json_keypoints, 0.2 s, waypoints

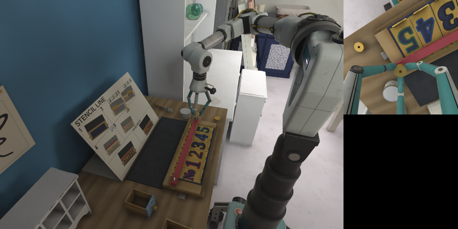R 401 -191 76, 1 0 -100, 81 58 0, 21, tips 0 -17 199, 14 9 199, -15 9 199. Base. Camera 176 634 716, 32 -73 -60, -92 -39 -2
{"arm": {"points": [400.0, -190.6, 196.0, 383.9, -202.6, 76.0, 417.4, -178.5, 76.1], "thumb": [0.0, -17.1, 198.8], "index": [14.4, 8.5, 198.9], "middle": [-15.1, 8.5, 198.9]}, "base": [0.0, 0.0, 0.000]}

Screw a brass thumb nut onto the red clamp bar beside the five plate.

{"arm": {"points": [400.2, -191.4, 194.3, 389.7, -199.0, 74.3, 411.5, -183.3, 74.4], "thumb": [0.0, -4.9, 194.8], "index": [0.0, -2.2, 192.9], "middle": [-0.1, -1.1, 193.0]}}
